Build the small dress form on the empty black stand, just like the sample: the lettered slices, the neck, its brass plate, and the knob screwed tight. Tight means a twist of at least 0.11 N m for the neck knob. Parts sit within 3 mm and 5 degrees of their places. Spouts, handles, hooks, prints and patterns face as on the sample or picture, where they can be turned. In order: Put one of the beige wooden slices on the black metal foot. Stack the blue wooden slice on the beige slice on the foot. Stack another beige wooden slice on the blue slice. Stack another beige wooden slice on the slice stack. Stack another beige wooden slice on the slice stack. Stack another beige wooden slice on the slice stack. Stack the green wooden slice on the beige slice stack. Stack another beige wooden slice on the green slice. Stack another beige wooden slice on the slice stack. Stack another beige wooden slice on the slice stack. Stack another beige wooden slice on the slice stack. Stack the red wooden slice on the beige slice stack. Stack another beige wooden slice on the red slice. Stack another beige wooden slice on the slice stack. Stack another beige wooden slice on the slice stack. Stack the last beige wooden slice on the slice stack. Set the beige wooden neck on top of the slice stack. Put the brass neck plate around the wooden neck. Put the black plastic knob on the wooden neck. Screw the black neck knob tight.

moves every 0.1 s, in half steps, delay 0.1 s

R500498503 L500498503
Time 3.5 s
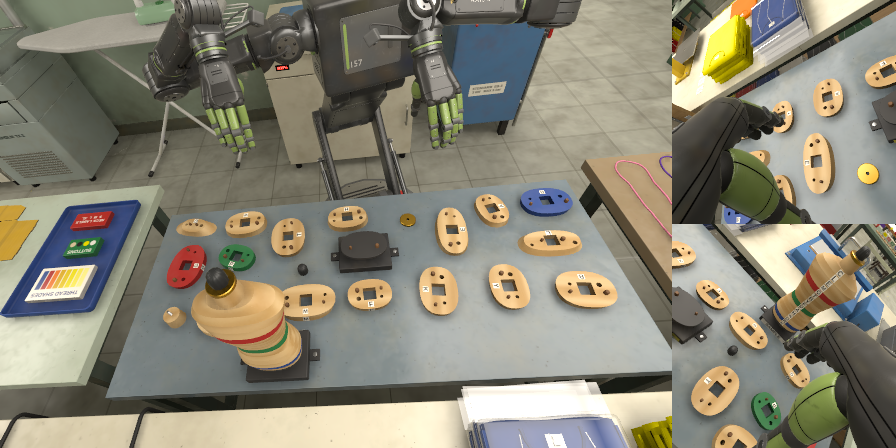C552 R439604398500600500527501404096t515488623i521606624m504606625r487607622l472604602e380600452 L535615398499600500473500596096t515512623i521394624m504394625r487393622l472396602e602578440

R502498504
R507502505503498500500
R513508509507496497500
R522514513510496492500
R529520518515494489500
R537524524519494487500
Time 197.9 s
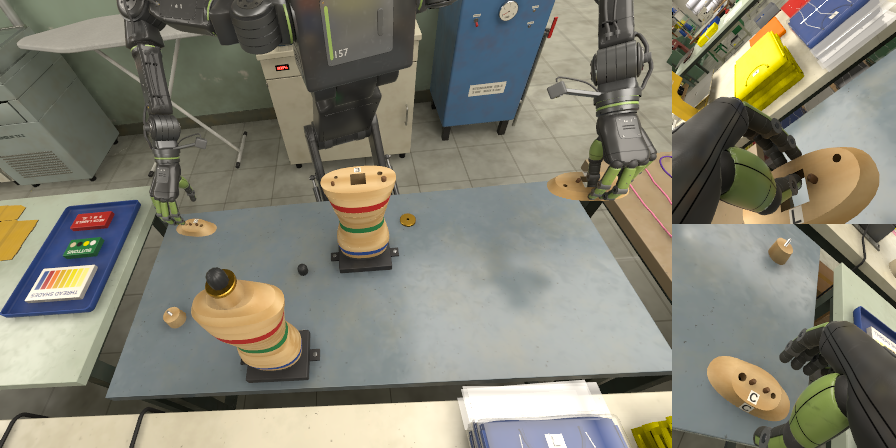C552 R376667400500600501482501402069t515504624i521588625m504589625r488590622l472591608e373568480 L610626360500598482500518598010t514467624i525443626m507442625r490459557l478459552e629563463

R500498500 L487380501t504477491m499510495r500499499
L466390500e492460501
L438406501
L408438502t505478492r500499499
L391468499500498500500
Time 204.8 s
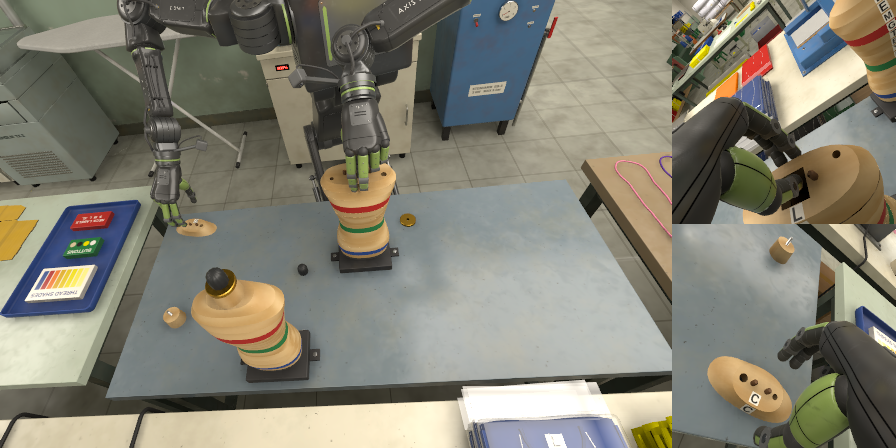C552 R376668399501600501482501402069t515505624i524589625m506589625r490540566l479539560e372569480 L497612359500598481495519598014t515469624i525441626m507440625r490457556l478459551e566541409

Lt500508500i499490499m500492500r500502506l500501504
Lt500503500i499494499r500501505l500501503
L502496501i499499499m499499500r500501503l501501505
L502484501i500501500r500500502
L502470501i500501500r500500502l501501504
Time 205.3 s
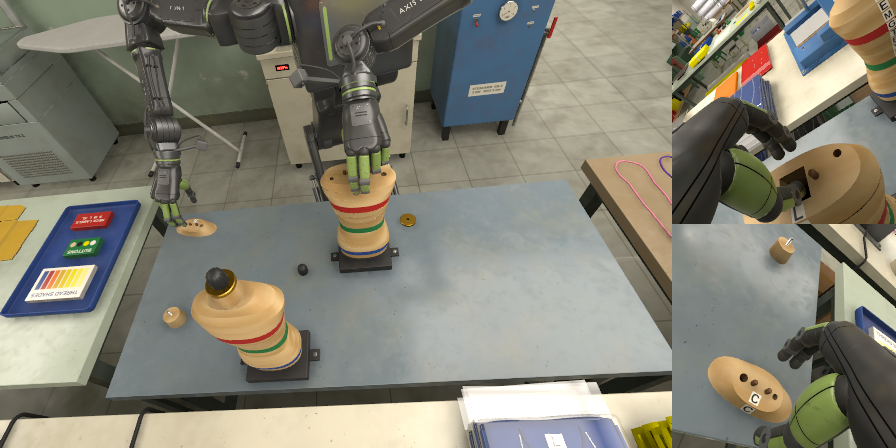C552 R376668400501600501482501402069t515505624i524589625m506589625r490540566l479539560e372569480 L498612359500598481495519598029t515475624i524431625m506431625r490459561l478460556e566541409

L502464501r500500502l500500502
L503466502r500500502
L502478501r500500502l500500501
L502492501r500500502
hold
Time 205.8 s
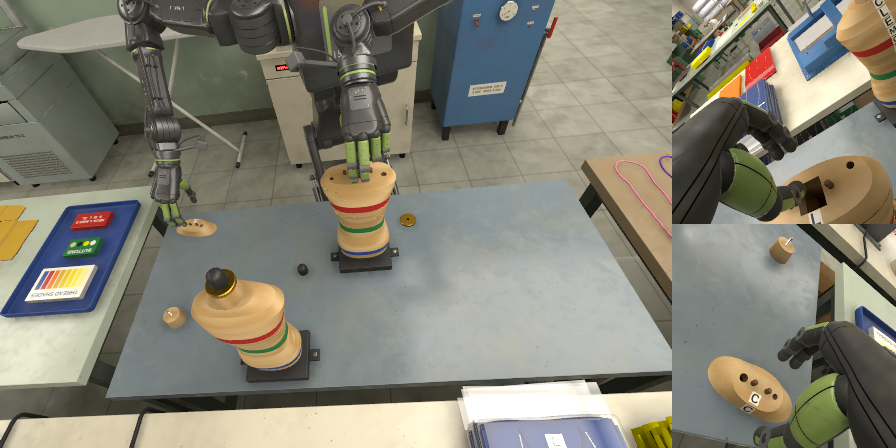C552 R376668400501600501482501402069t515505624i524589625m506589625r490540566l479539560e372569480 L498605359500598481495519598029t515475624i524432625m506431625r490459565l478461560e567538411

hold
L503496507507502500500t500501500i500499500m500499500e498492503
L502492514514502500500
L502490518522502500500
L501494520526504501500
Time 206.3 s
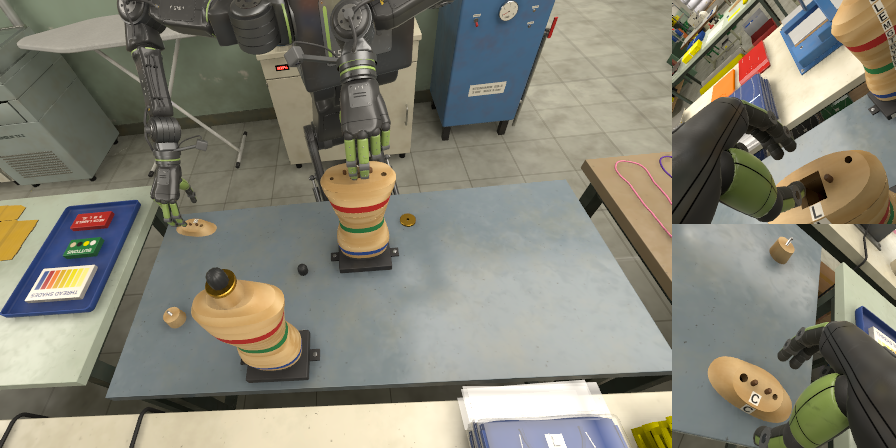C552 R376668400501600501482501402069t515505624i524589625m506589625r490540566l479539560e372569480 L498604362500600490496510599030t515476624i524431625m506431625r490459566l479461560e568537412

L502504518519504501500
L502514514510502500500
L501516508
L502514504
L502514501
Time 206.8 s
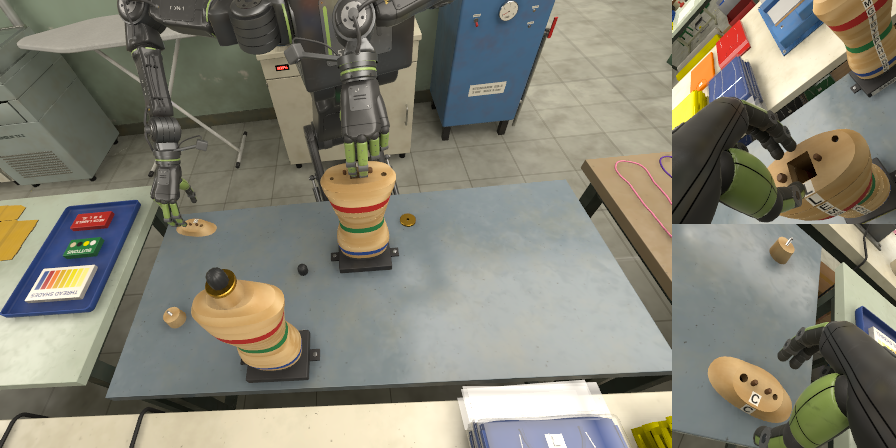C552 R376668400501600501482501402069t515505624i524589625m506589625r490540566l479539560e372569480 L498607365500600500498500600030t515476624i524431625m506430625r490459566l479461560e569539411

L502514501
L502514501
L502514501
L502518501
L502522501t501499500e492504497
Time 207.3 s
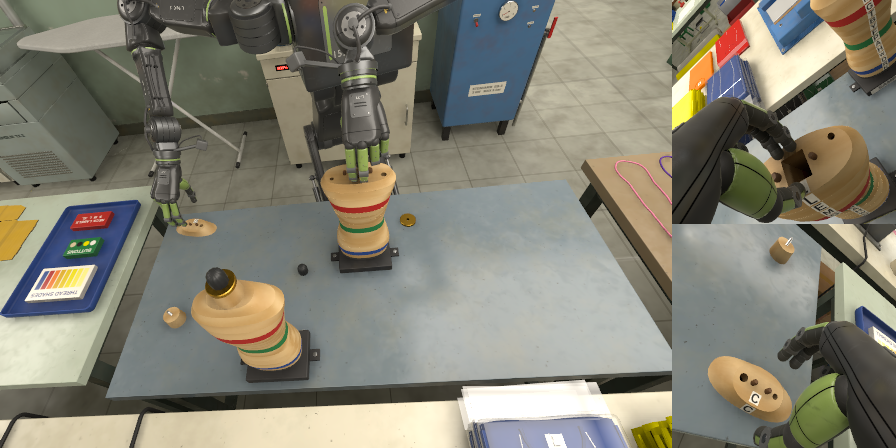C552 R376668400500600500482501402069t515505624i524589625m506589625r490540566l479539560e372569480 L497609365500600499498501600031t514477624i524431625m506431625r490459566l479461560e569541410

hold
hold
L503522500t501495500i500502500m500503500r500500499l500500499
Lt501491499i499504499m500505499r500500497l501500497
Lt502489498i499505499
L504522501t502491498i500504499r500500497l501499497
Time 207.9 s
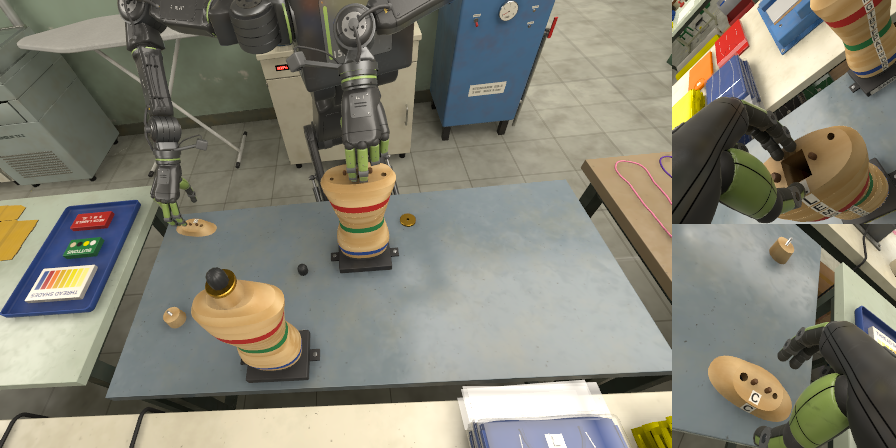C552 R376668400501600500482500402069t515505624i524589625m506589625r490540566l479539560e372569480 L497609365499600500498500600027t514475624i523433625m506434625r490459564l479461558e568540410

R503502495 L506520499t502494499i500501500m500499500l500500498
R505512486 L504510498t502499500i500497500m500496500l501500500
R508526479 L504496498t502508501i500490501m500489501r500500502l500500502
R508538481 L504474498497500500500t501513502i501486501m500486501r500499503l500500502
R506544492499502502500 L508450503t500512501i501487501r500499503l500500502
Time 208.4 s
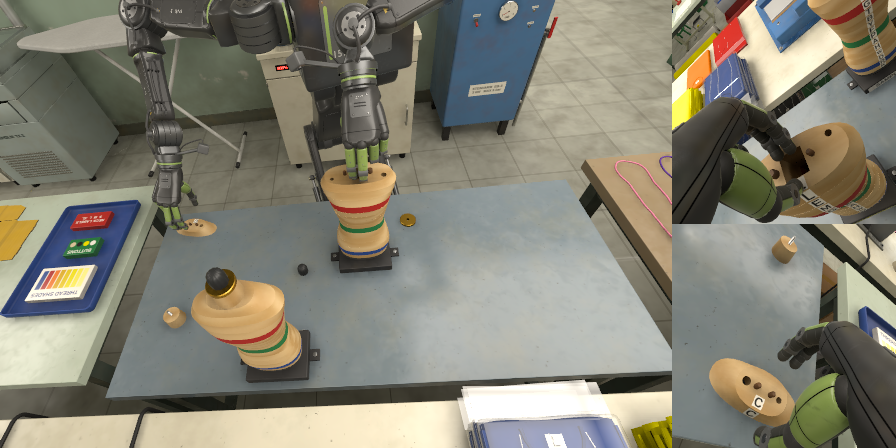C552 R377672397501600501482501402069t515505624i524589625m506589625r490540566l479539560e371575478 L497609365500600500498500600034t515477624i523429625m506428625r490460563l479461557e569539411

R504540501 L524426522r500500502l500500502
R502530504 L549416542500500500500t500503500i500498500e548454543
R502514504 L575438560r500501501e573460553
L595470571e589480557
R502500501 L602504574e595500559
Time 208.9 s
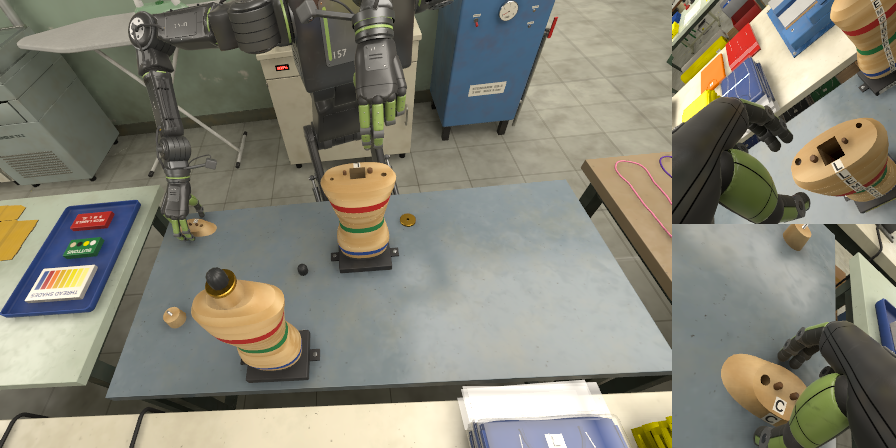C552 R377681396500600500482500402069t515505624i524589625m506589625r490540566l479539560e372583478 L509592375499600499498501600052t515487624i524420625m506420625r490460566l479461559e586530423

L597532570
L574570554
L551602535501500498500
L526620516
L509626504e493564454
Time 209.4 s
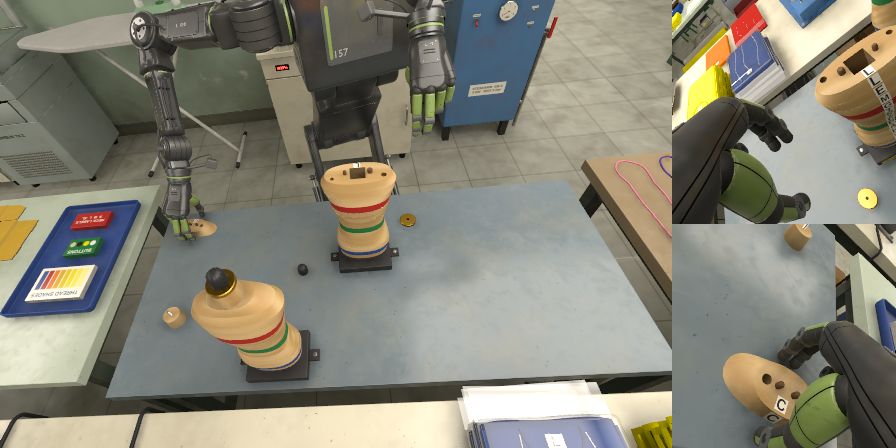C552 R377681396500600500482500402069t515505624i524588625m506589625r490540566l479539560e372583477 L529609390499600499498501600052t515487624i524420625m506420625r490460566l479461560e602542427

L503628500e484572450
R502498501i500501500 L503626500e482584453
L503626500e483592459
L503626500e484598467
L503624500498498499500e482600473
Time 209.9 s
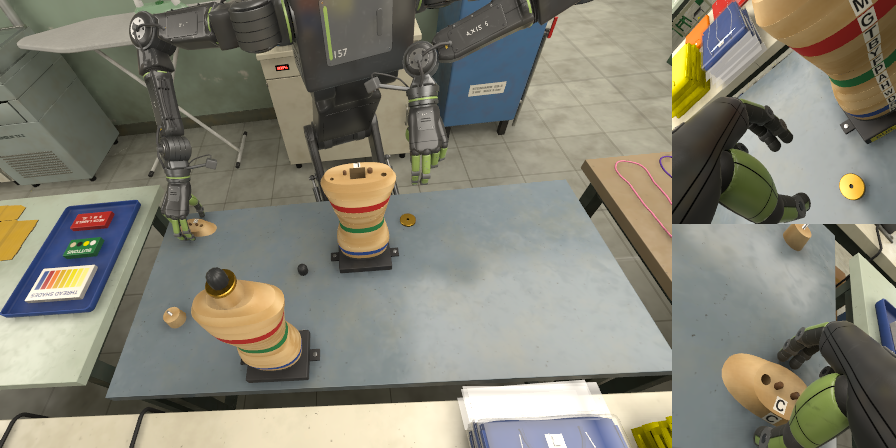C552 R377681396500600500482500402069t515505624i524589625m506589625r490540566l479539560e372583478 L529641390500600501498499600052t515487624i524420625m506420625r490460566l479461560e598559417

Re498498499 L501616498e481594482
L500590500e485572490
L502562501499500502500e492548497
L502530501e496524499
L502508501
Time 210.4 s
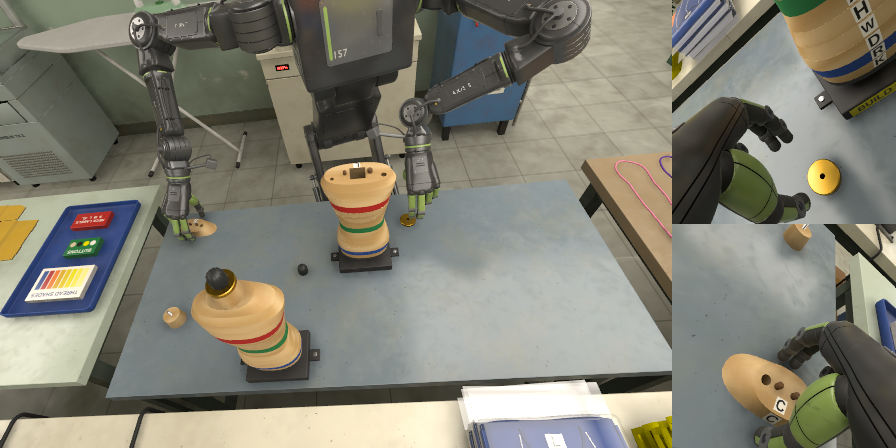C552 R377681396500600500482500402069t515505624i524589625m506589625r490540566l479539560e372583478 L530670390500600500498500600052t515487624i524420625m506420625r490460566l479461560e595582413

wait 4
R500498503
hold
R500498503i500499500
hold
hold
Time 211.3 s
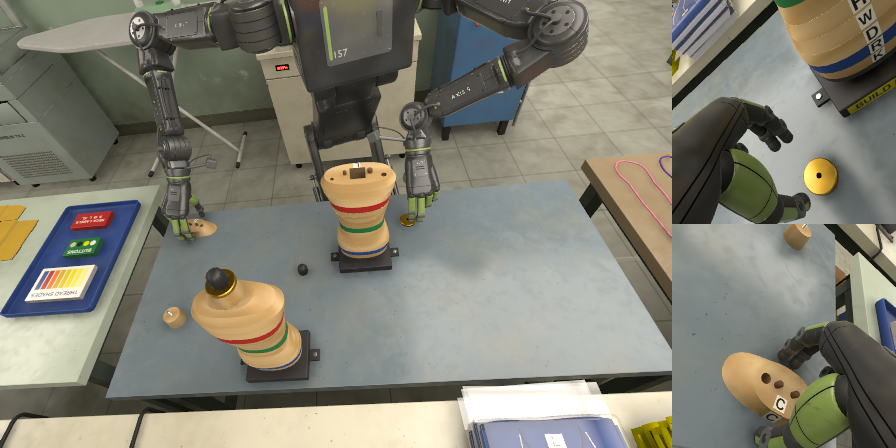C552 R377681397500600500482500402069t515505624i524589625m506589625r490540566l479539560e372583478 L529670390500600500498500600052t515487624i524420625m506420625r490460566l479461560e595582413

L502500501
Rt500513500i500488500m500488500
hold
Rt500512500i500488500m500488500
Rt500499500i499500500m501500500
Rt500507499i499498500m500498499r500500498l500500499
Rt501516498i499495499m500494498r500500497l501500497
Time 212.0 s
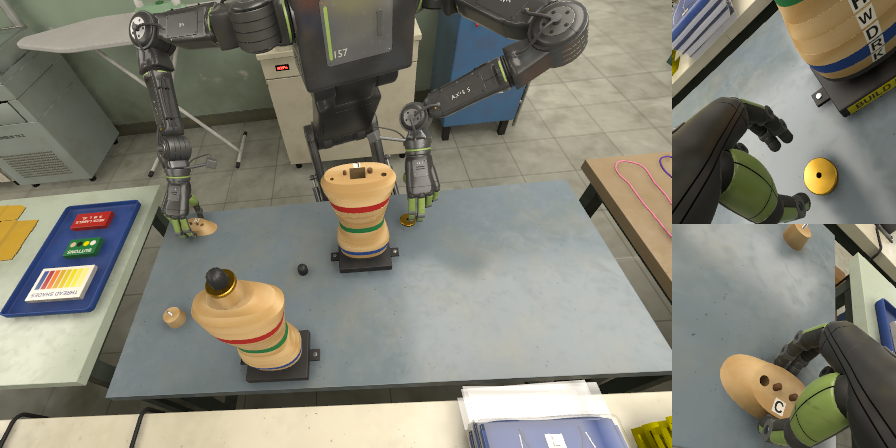C552 R377681397500600500482500402050t515514624i523579625m506579625r490540566l479539559e372583478 L530670390500600500498500600052t515487624i524420625m506420625r490460566l479461560e595582413

Rt501520497i500492499m500492498r500500497
Rt501517497m500492498r500500497l501501497
R502488501t501520497i499488499m500488498r500500497
R503468500r500500497l500500498
R508438496r500500497l500500498
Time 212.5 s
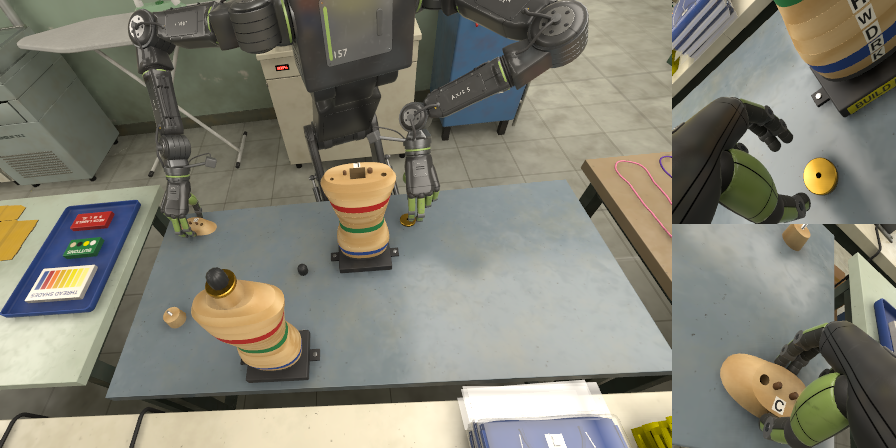C552 R377678397500600500482500402047t515516624i524578626m506578625r490540561l479540555e372580478 L529670390500600500498500600052t515487624i524420625m506420625r490460566l479461560e595582413

R518410488
R532396476500498500500t502521496i499490498r500501497l500501498
R546396466e501440488
R557400457498496499500
R561402455498496499500r500501499l500501498
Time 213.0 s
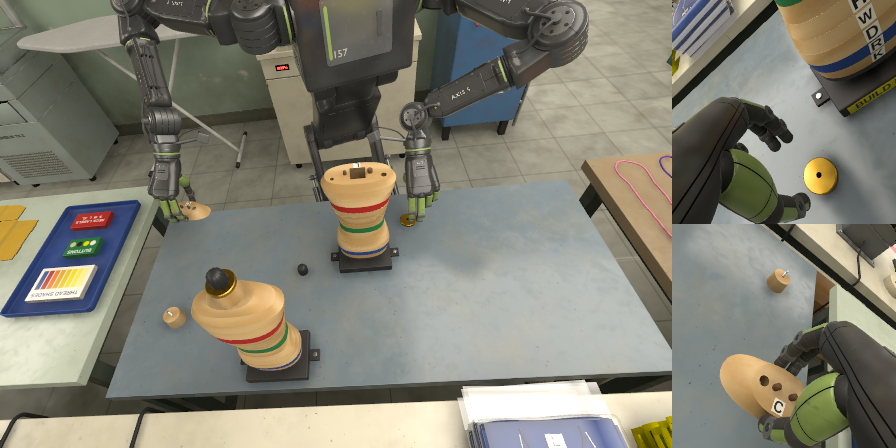C552 R386652390500600500483500401047t515515625i523577625m506577625r490541558l478541552e372563476 L530670390500600500498500600052t515487624i524420625m506420625r490460566l479461560e595582413

R562404453500496500500
R563404451500496500500e493484468
R563404451498496499500r499501499e492498463
R564404454498494499500e490506459
R564404454500494500500
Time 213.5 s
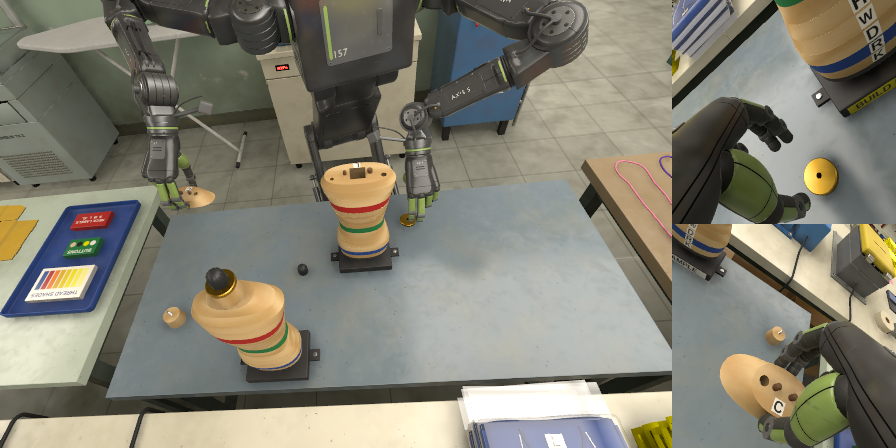C552 R403626377500600500488500401047t515515625i523577625m506577625r490542556l478542551e370559467 L530670390500600500498500600052t515487624i524420625m506420625r490460566l479461560e594582413

R564402454500494500500
R568406455498496499500
R576412458498496499500
R589424467498494499500
R602440476501494498500
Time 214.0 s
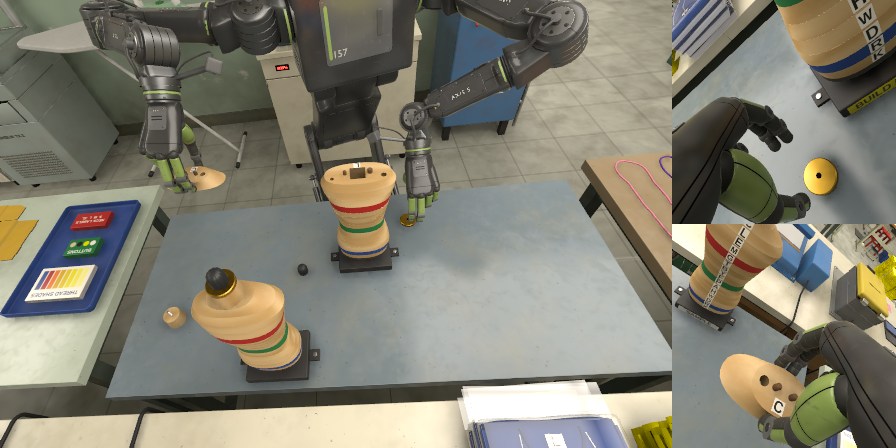C552 R423602366500600500493500400047t515515625i523577625m506577625r490542556l478542551e368567441 L529670390500600500498500600052t515487624i524420625m506420625r490460566l479461560e594582413

R613460488501496498500
R620478499500496500500
R623490505497494500500e576536356
R625496509500494500500e589516369
R624496511500494500500e593488387
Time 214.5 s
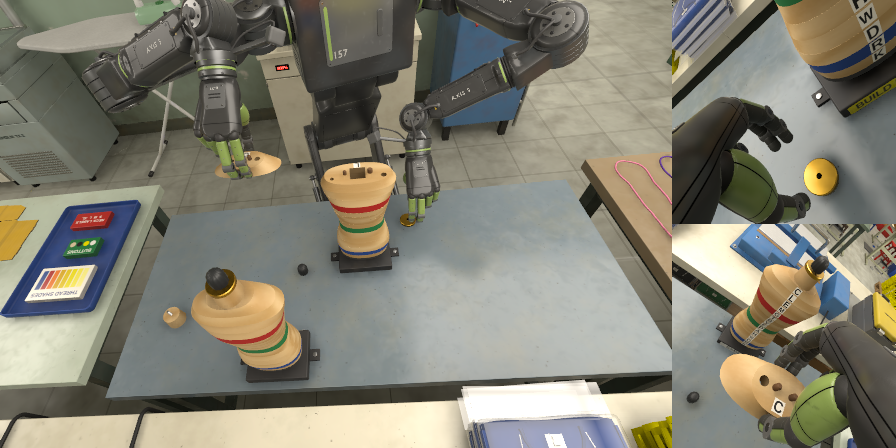C552 R451597364500600500498500400047t515515625i523577625m506577625r490542556l478542551e380578407 L530670390500600500498500600052t515487624i524420625m506420625r490460566l479461560e594582413

R624498511500494500500e595462405 Le498500499
R622498510e598442422
R618498509498496499500e597438438
R601496509e586442457
R575496508e564454474
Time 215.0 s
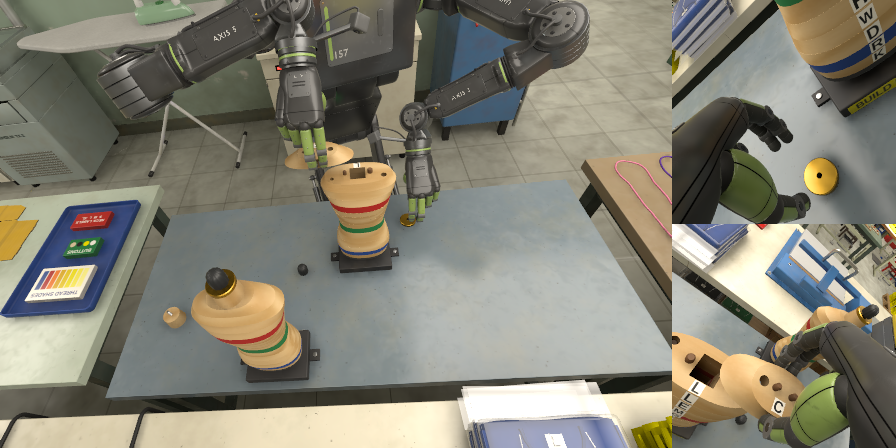C552 R486597367500600500502500400047t515515625i523577625m506577625r490542556l478542551e411564380 L530670390500600500498500600052t515487624i524420625m506420625r490460566l479461560e594582413

R543498505e538472487
R517498504
hold
hold
R499498502500498500500
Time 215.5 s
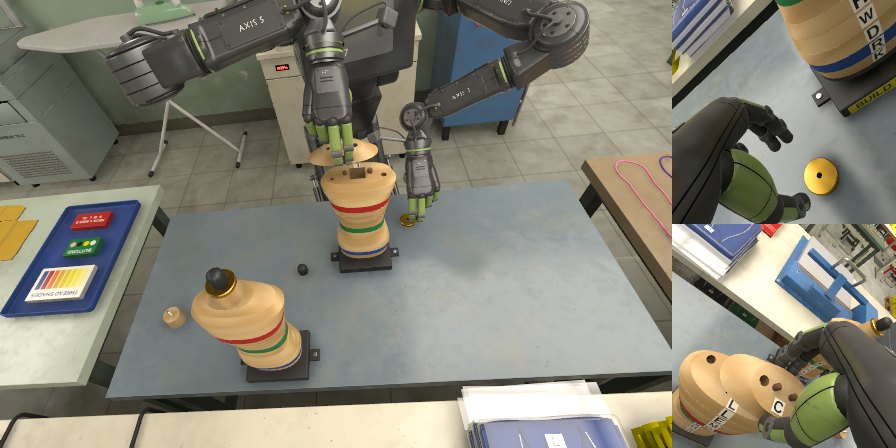C552 R491597367500600500502500400047t515515625i523577625m506577625r490542556l478542551e416560379 L530670390500600500498500600052t515487624i524420625m506420625r490460566l479461560e594582413

Ri500491499r500501499
hold
R506500502
R513506499e514494498
R522516496500498503500e521488495
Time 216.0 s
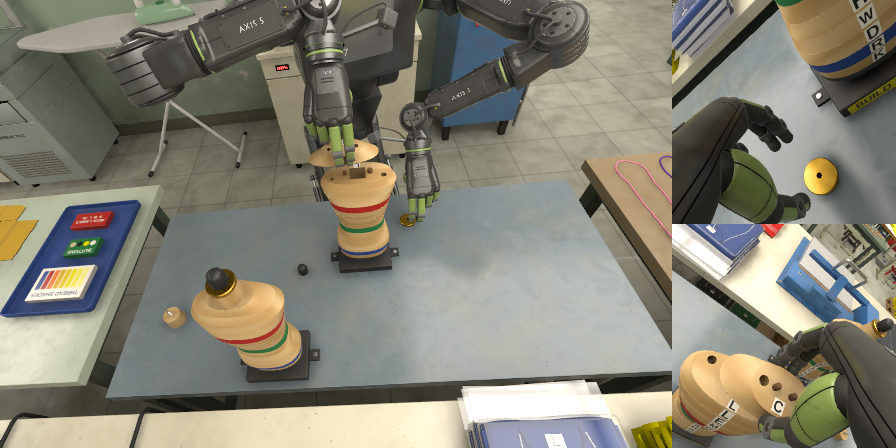C552 R492598367500600500503500400047t515516625i524577626m507577625r490543556l478542551e417560378 L530670390500600500498500600052t515487624i524420625m506420625r490460566l479461560e594582413

R529524496499498504500e528490491
R527528497e528500491
R516526499
R507520500500500500500
R500514503
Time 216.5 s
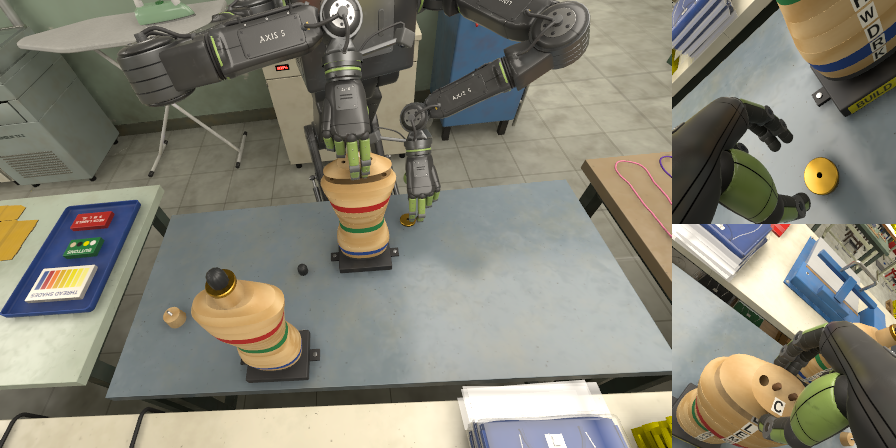C552 R497605365498600500503501400047t515516625i524577626m507577625r490543556l478542551e422560376 L530670390500600500498500600052t515487624i524420625m506420625r490460566l479461560e594582413

R499512504
R499514504
R500516503
R499522502
R499522502
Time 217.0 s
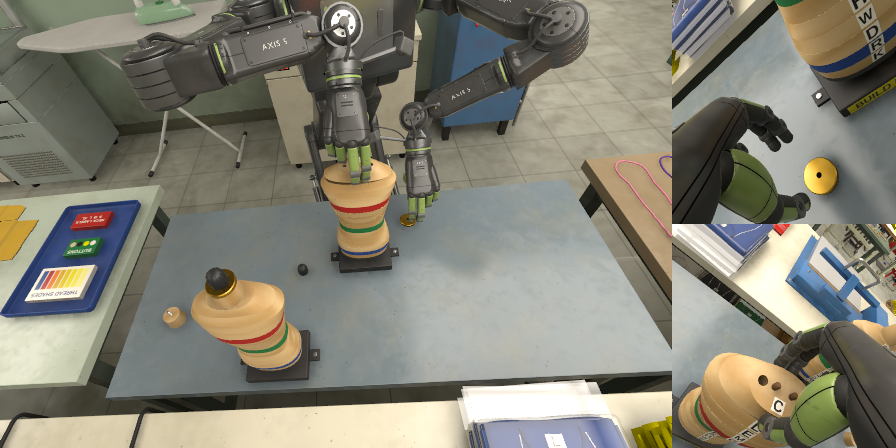C552 R497607365498600500503500400047t515515625i524577626m507577625r490543556l478542551e422561376 L530670390500600500498500600052t515487624i524420625m506420625r490460566l479461560e594582413

R500524503
R500524503
hold
hold
R500510503t501511499i499495499m500495499
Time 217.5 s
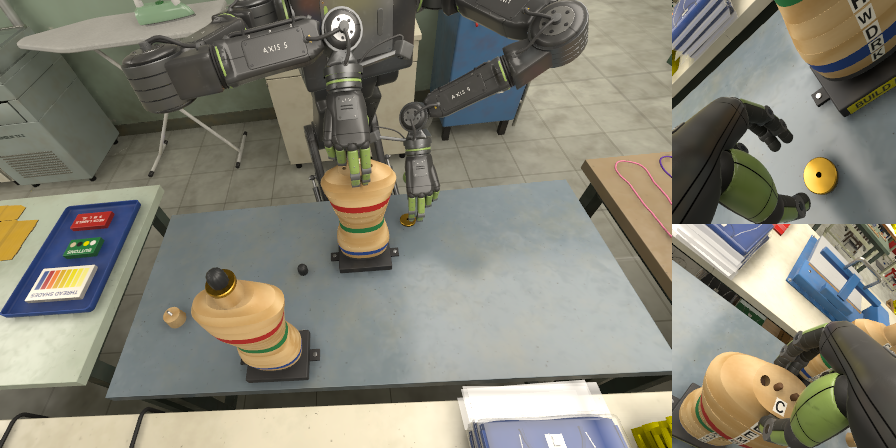C552 R497608365499600500503500400047t515515624i524577625m506577625r490543556l478542551e422563376 L530670390500600500498500600052t515487624i524420625m506420625r490460566l479461560e594582413

R500498503500500500500t500501500i500500501m500500501
R502498504t500498500i500502500m500502500
Rt500496500i500504500m500504500
Rt501491500i500512499m500511499r500499502l500499501
Rt501490500i500510500m500510500r500498506l501498505
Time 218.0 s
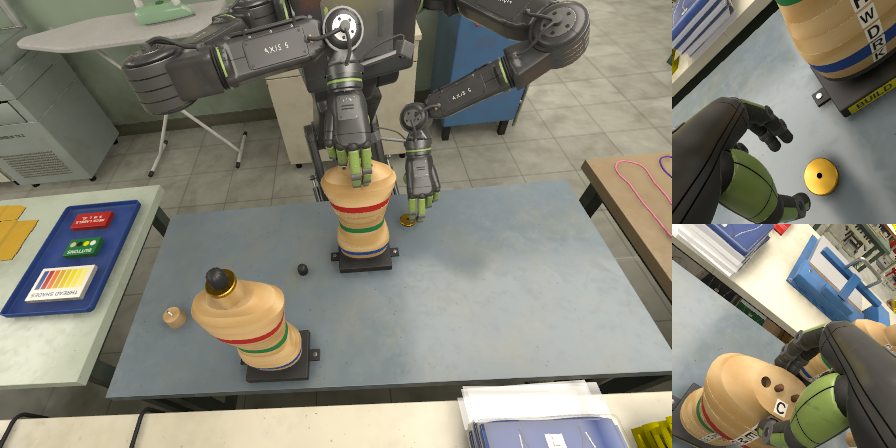C552 R498608365499600500503500400055t515511624i524580626m506580625r490543556l478542551e422562376 L530670390500600500498500600052t515487624i524420625m506420625r490460566l479461560e594582413

Rt500495500r500498506l500499504
R499494502m500502500r500497504l501498504
R499482502t500501500r500500505l501499504
R499470502t500501500l501499504
R500464503r500501503
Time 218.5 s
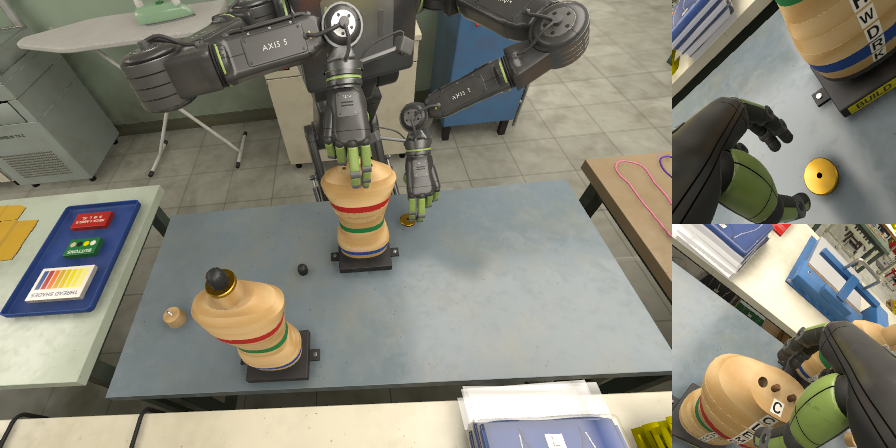C552 R498605365499600500503500400070t515504624i524589626m506589625r490540565l479539558e422561376 L530670390500600500498500600052t515487624i524420625m506420625r490460566l479461560e594582413

R500466503
R502478501
hold
R500498503
hold
hold
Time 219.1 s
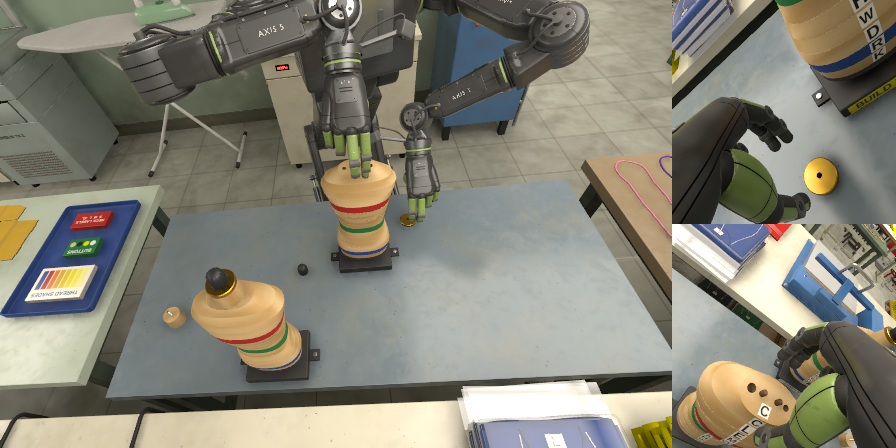C552 R498601365499600500503500400070t515504624i524589626m506589625r490540566l479539559e422559377 L530670390500600500498500600052t515487624i524420625m506420625r490460566l479461560e594582413

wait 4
R499500509501502498500t500512500i500489500m500488500
R499502512
R499506509501502498500t500512500i500489500m500488500
R499510504t500510500i500488500m500488500
R500512503t500509500i500487500m500488500e496502499
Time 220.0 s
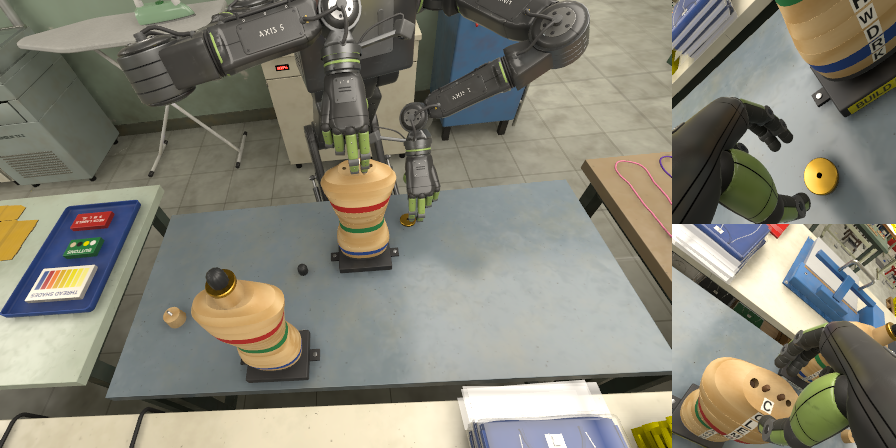C552 R497602367500600501502501400044t515517624i524577626m506576625r490540566l479539559e422560377 L530670390500600500498500600052t515487624i524420625m506420625r490460566l479461560e594582413

R500514503t500509500i500488500m500489500
R500514503t500509500m500495500
R500514503t500501500i500498500
R499520504t500507498i499494498m500495498r500500499l500501499
R499526504502498501500t501509497i499493498m500494498r500500497l500500498
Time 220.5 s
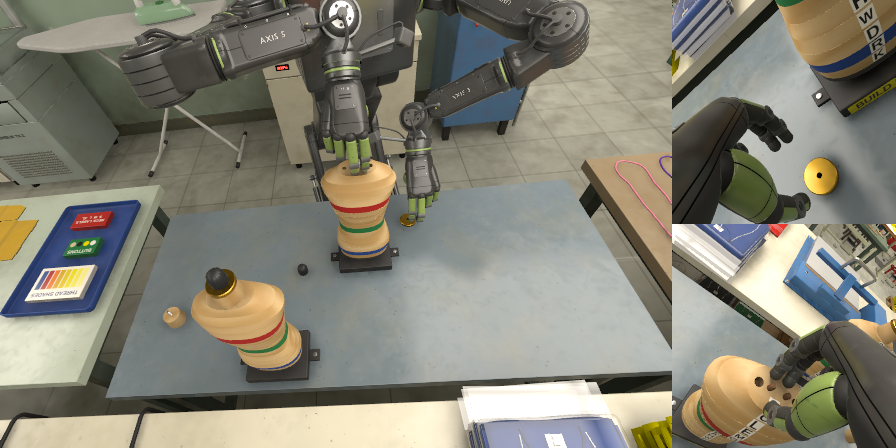C552 R498604366501600499501499400021t515528624i524564625m506564625r490540566l479539559e422560376 L530670390500600500498500600052t515487624i524420625m506420625r490460566l479461560e594582413

R498526506t501510497m500494498l501500497
Rt502510498i499495499r500500497l501500497
Rt502510498i499494499m499497499r500500497
Rt502512497i499493499r500500497l500501498
Rt502513497i499492499m500496499r500500497l500501498
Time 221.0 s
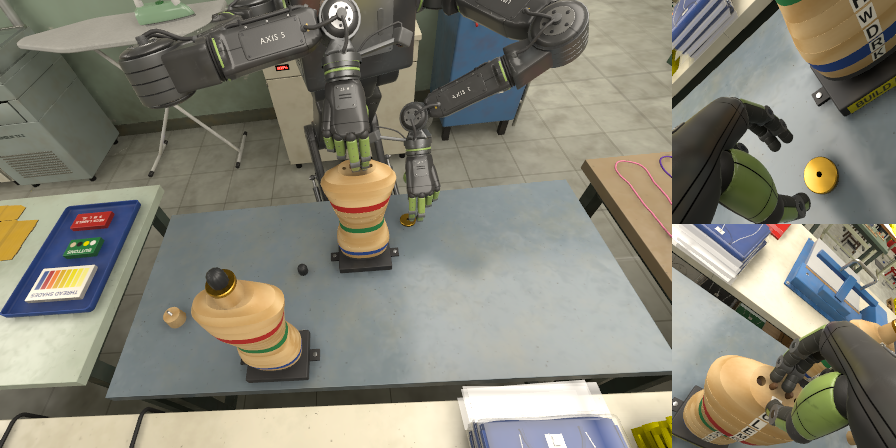C552 R498605367501600499502499400015t514530623i523561625m506558623r490540562l479539555e422561376 L530670390500600500498500600052t515487624i524420625m506420625r490460566l479461560e594582413

Rt503515496i499492498m500496499l500501498 L500498500
R498524503
R499512504502500501500t502507498i500499499m500504500r500500501l500500501
R500496507t500485503i501515502m500517503r500501503l500500503
R500474510500500500500t500474503i501521502m500524503r500500503l500499503
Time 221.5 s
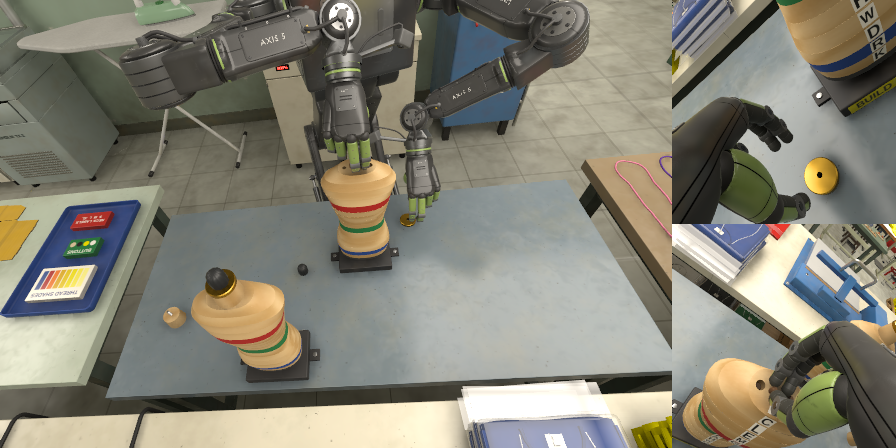C552 R498605366502600499502499400004t516538621i523557624m506558623r490540560l478540554e422561376 L530670390500600500498500600052t515487624i524420625m506420625r490460566l479461560e594582413

R494452505t499477502i501519501m500520501
R461440490500496500500i500513500m500511500r500500502l500500502
R422446475502490501500t500495500i500506500r500500502l500500502
R394464467502484501500r500500502e378510559
R380484463502478501500r500500502l500500502e371526576
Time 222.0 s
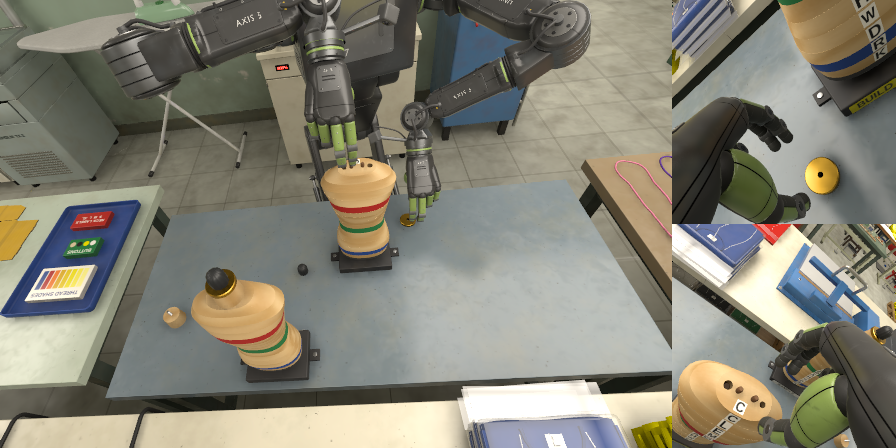C552 R487593363501600499507499400054t515513624i524581625m506581625r490540564l478540558e405558385 L530670390500600500498500600052t515487624i524420625m506420625r490460566l479461560e594582413

R377496460500474500500r500500502e379538589
R378500461499472502500l501500501
R381498464500472503500
R383500465500472503500
R381508464500472503500
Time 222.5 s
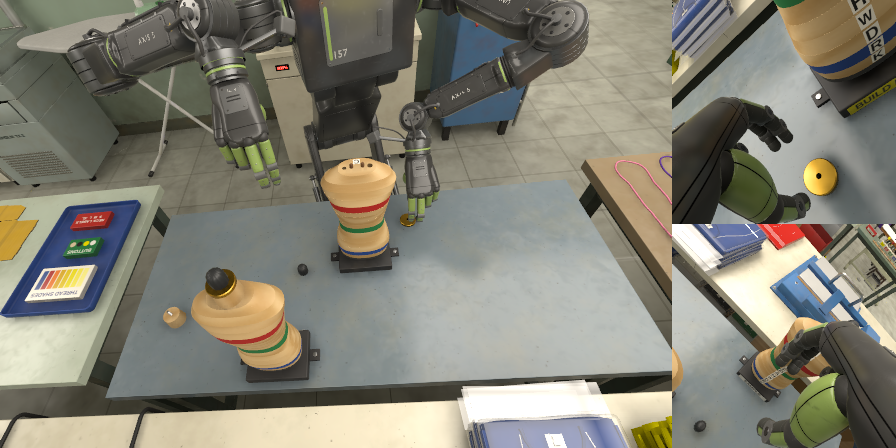C552 R454592352501600500531500405054t515512624i524581626m506581625r490540566l479540559e379568409 L529670390500600500498500600052t515487624i524420625m506420625r490460566l479461560e594582413

R381520464500472503500
R389538467502474501500
R397556470500480503500
R409576473499488502500
R422592480499494502500
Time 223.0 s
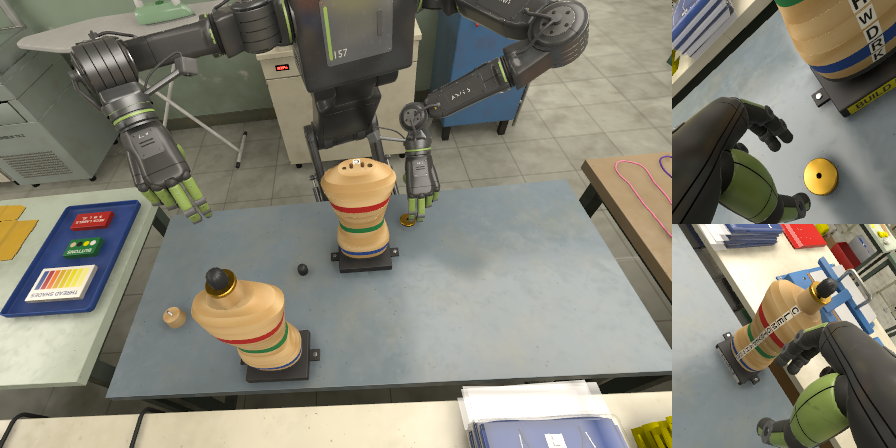C552 R426600343501600501550500413054t515512624i524581626m506581625r490540566l479540559e372573423 L529670390500600500498500600052t515487624i524420625m506420625r490460566l479461560e594582413

R429600482
R432602482
R433602480
R435602481500498500500
R435602481
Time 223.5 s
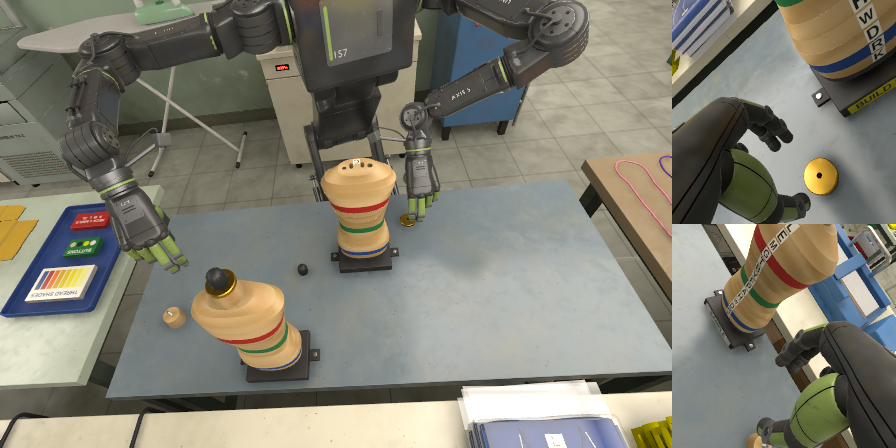C552 R403631335500600501552500415054t515512624i524581626m506581625r490540566l479540559e371575426 L530670390500600500498500600052t515487624i524420625m506420625r490460566l479461560e595581413

R435602481
R437600483
R440592485
R452572488e519520455
R469548493
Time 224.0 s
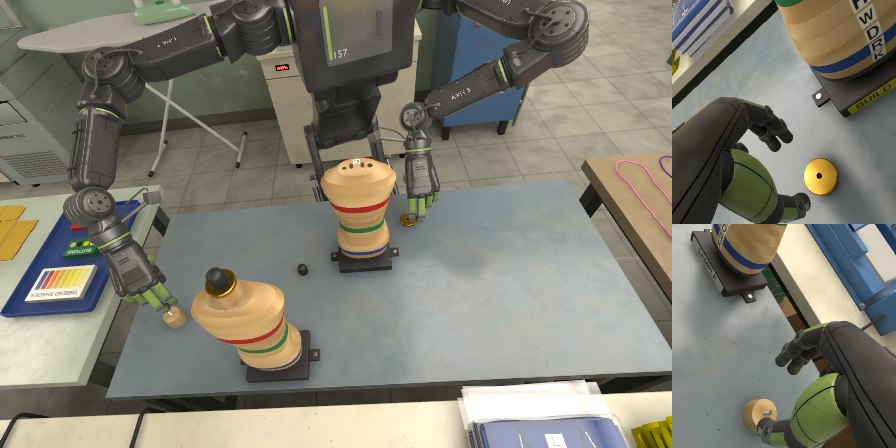C552 R386658330501600501552501414054t515512624i524581626m506581625r490540566l479540559e375580416 L530670390500600500498500600052t515487624i524420625m506420625r490460566l479461560e595581413

R485520494
hold
hold
hold
hold
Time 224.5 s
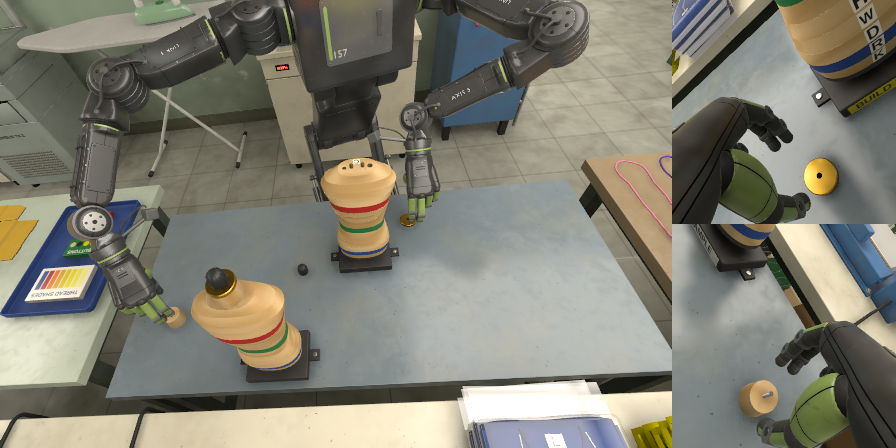C552 R382663329500600500552500415054t515512624i524581626m506581625r490540566l479540559e376581414 L530670390500600500498500600052t515487624i524420625m506420625r490460566l479461560e595581413

hold
R503496502
hold
R503494502
hold
hold
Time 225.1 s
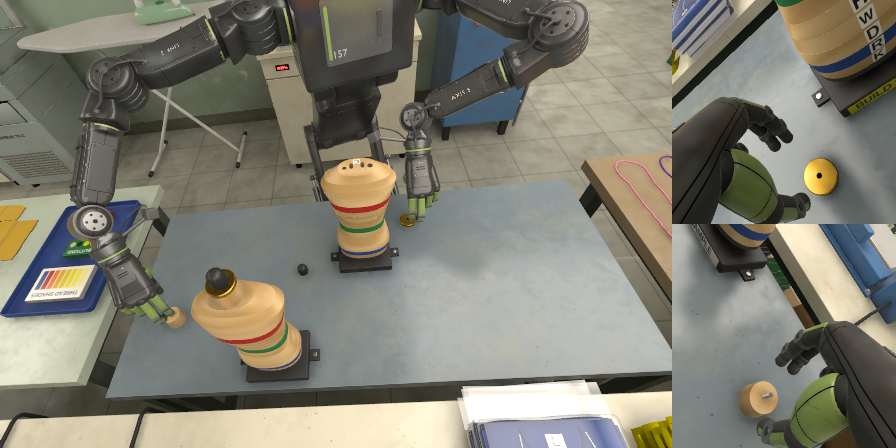C552 R383663328500600500552500414054t515512624i524581626m506581625r490540566l479540559e376581414 L530670390500600500498500600052t515487624i524420625m506420625r490460566l479461560e595581413

hold
R501514498
R499532494
R501544496
R501548498
R502542501
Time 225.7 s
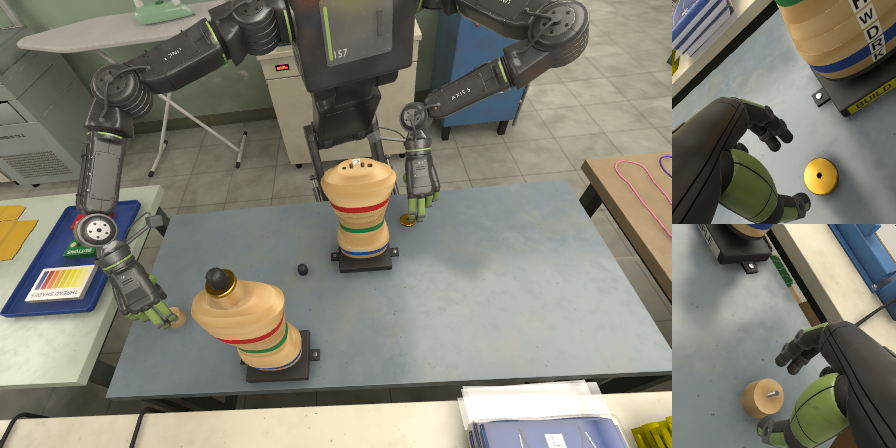C552 R382671327500600501552500415054t515512624i524581626m506581625r490540566l479540559e379586410 L530670390500600500498500600052t515487624i524420625m506420625r490460566l479461560e595581413

R500530503
R502514504
R502502504
hold
hold
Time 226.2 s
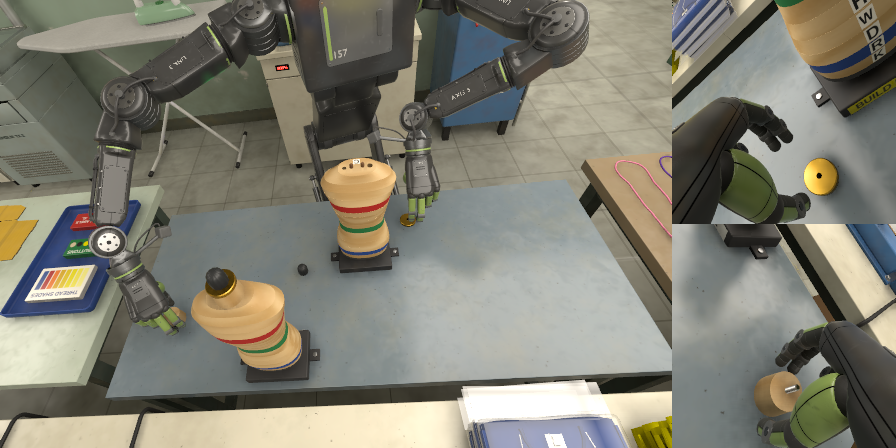C552 R382677327500600500552500414054t515512624i524581626m506581625r490540566l479540559e381589408 L530670390500600500498500600052t515487624i524420625m506420625r490460566l479461560e595581413

Rt500512500i500488500m500488500
hold
Rt500511500i500488500m500488500
Rt500498500m500499500
Rt501511498i499495499m500494498r500500499l500500499
Rt502526493i499490497m500489495r500500497l500500497
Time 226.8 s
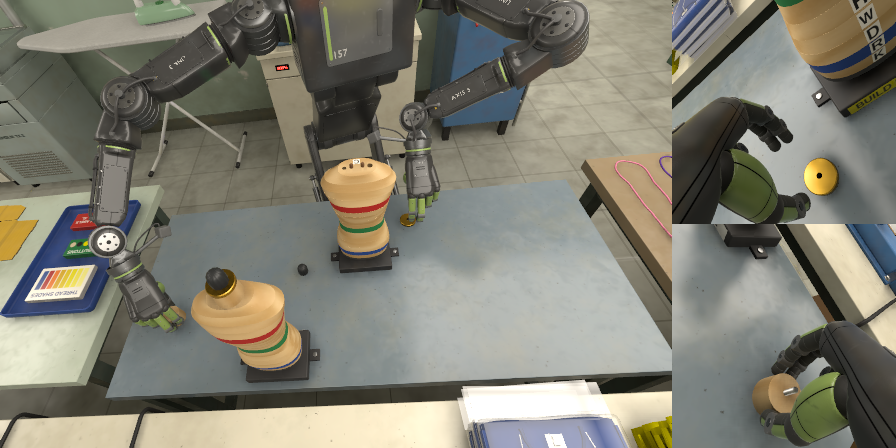C552 R382677327500600500552500414036t515519625i524568626m506571626r490540566l479540559e381589408 L530670390500600500498500600052t515487624i524420625m506420625r490460566l479461560e595581413

Rt502528492m500488496
Rt501524493r500500497l501500498
R502486501t501525493i498488497m499486496r500500497l501501498
R502466501m499485495l501501498
R505438506498500499500t502524493r500500497l500500498
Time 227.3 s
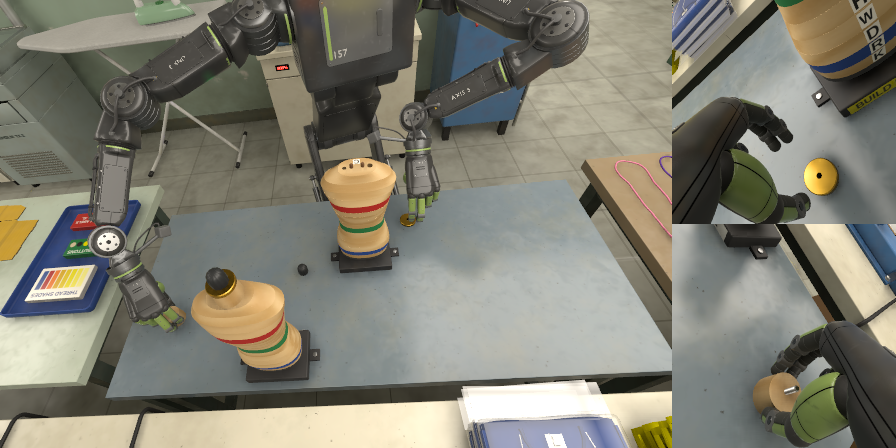C552 R382675327500600500552501414032t515523624i524568625m506571626r490540561l479540555e380587409 L530670390500600500498500600052t515487624i524420625m506420625r490460566l479461560e595582413

R515410513t502523494i498489497m500486495l500500498
R527394521494500498500t502522494i499490497m500487496r500501497l500500498
R540392530491500496500t501521494m500488496l500500498
R550396537489500495500t501522494m500487496r500501498l500501498
R556400542487500494500t502525493i498489497m500486495r499501498
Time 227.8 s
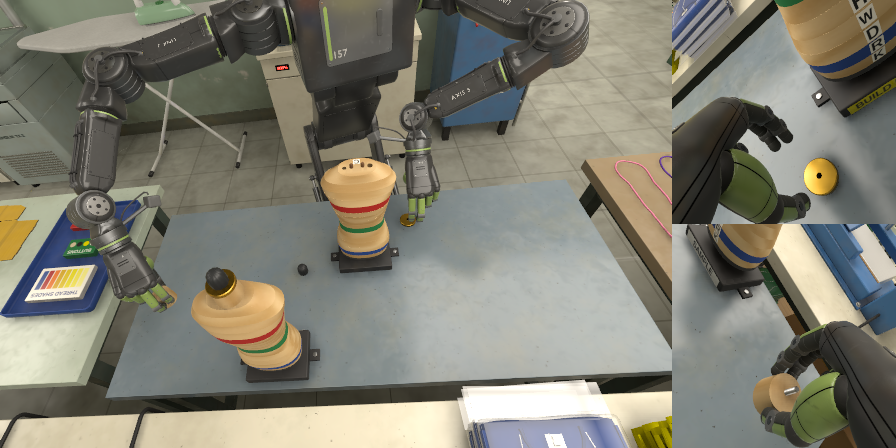C552 R389651332502600495552495415032t515522624i524567625m505571626r490541558l479540552e371576426 L530670390500600500498500600052t515487624i524420625m506420625r490460566l479461560e595581413

R560402544484500491500t502527492i498488497m500485495l500501499
R560402544484500491500t502528491m500484494r499501499
R560402544482500490500r500502499
R558404546482500490500m500485494
R558404546482500490500t502527492
